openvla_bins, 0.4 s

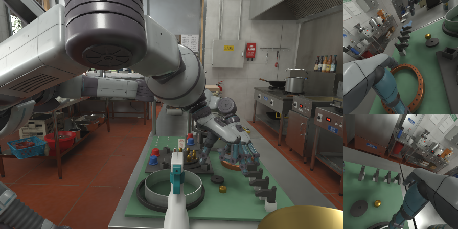R 166 163 774, -1 97 22, 85 12 -52, 85, tips 21 -14 152, 22 129 153, 8 54 93. L 298 206 1075, -1 98 21, -47 -19 86, 119, tips 21 29 144, 30 -141 147, 6 -140 149. Camera 466, 1 -97 -22

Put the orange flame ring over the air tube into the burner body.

130 135 159 128 102 122 157 128 137 129 127 123 129 128 128 128 127 120 126 128 130 128 255 128 128 127 128 129 127 128 128 128
